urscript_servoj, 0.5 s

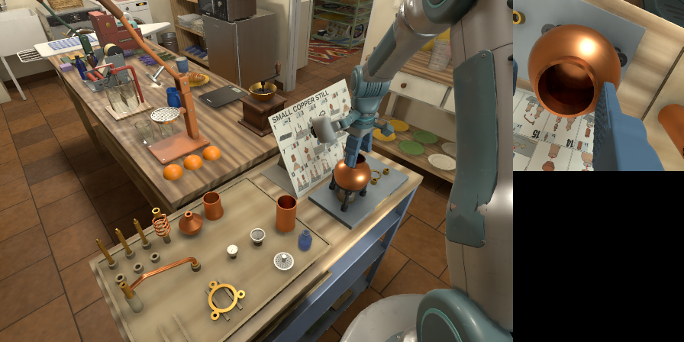R joints 50 38 100 -1 43 -46, 395 -434 195, -1 0 -100, 5 100 0, 70. Torso joints 312. Base. Camera 148 234 738, 52 -55 -66, -74 -67 -3
servoj([0.8677, 0.6599, 1.7368, -0.0137, 0.7441, -0.8108])
rq_move(56)
set_torso([0.312])
set_base([0.000, 0.000, 0.0000])

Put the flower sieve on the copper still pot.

servoj([0.7774, 0.5177, 1.9031, -0.0015, 0.7178, -0.7289])
rq_move(169)
